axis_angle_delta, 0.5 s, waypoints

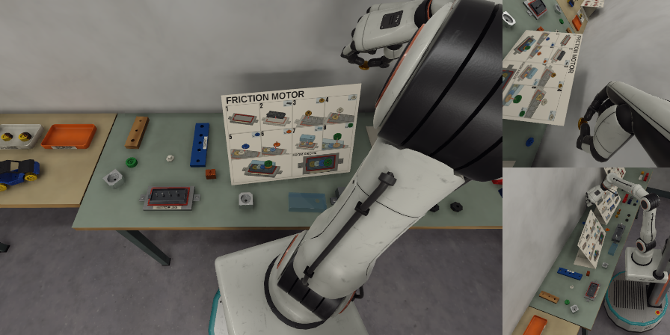R 521 -346 1106, 41 -35 -84, 60 80 -4, 0, tips 25 51 154, 26 80 156, 9 64 89, -14 61 79, -31 59 72. Camera 9 135 1523, 53 -15 -83, -28 -96 0

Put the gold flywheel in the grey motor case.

position: -2.6 18.6 -4.8; rotation: 0.03 0.22 0.98 33.6; thumb: 0.0 0.5 -0.2; index: 0.1 -0.6 -0.3; middle: 0.0 0.0 0.0; ring: 0.0 0.0 0.0; little: 0.1 0.0 0.0
